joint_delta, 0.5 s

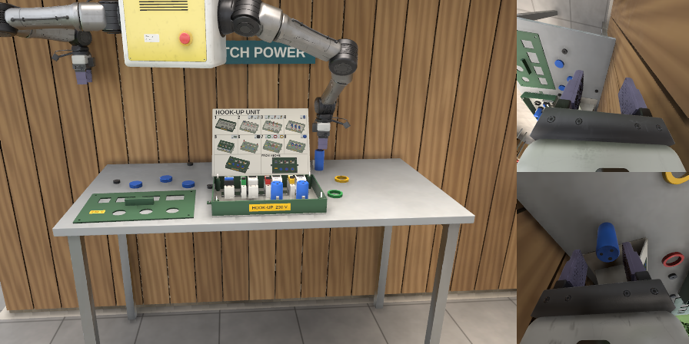R joints 47 62 -89 79 75 -50 -71, 427 -489 116, 0 0 -100, -100 -5 0, 58. L joints 92 111 -106 133 80 -80 -53, 240 501 394, 0 0 -100, 97 25 0, 58. Torso joints 602. Base. Camera -1403 -528 614, 93 17 -33, 18 -98 0

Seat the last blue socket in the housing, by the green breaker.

R489493499489497512499500
